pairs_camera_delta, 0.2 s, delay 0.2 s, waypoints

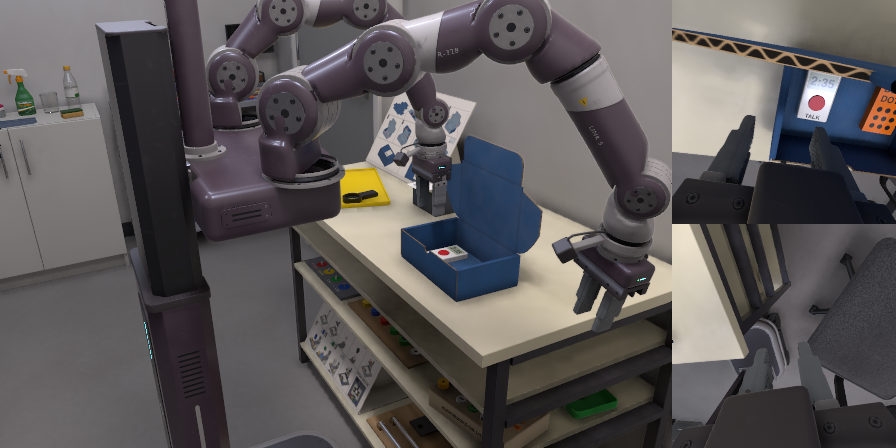R 391 137 894, -5 82 57, 37 54 -75, 30. L 222 -43 1384, 5 92 39, 37 35 -86, 60. Base. Camera 635, -4 -92 -39

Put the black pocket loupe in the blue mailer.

R: position x=+0 y=+0 z=+0 rotation rx=-0.1 ry=+0.0 rz=+0.0 | L: position x=-61 y=-47 z=+131 rotation rx=+0.6 ry=-0.7 rz=+0.3 | base forward=+0 left=+0 turn_left=+0.0
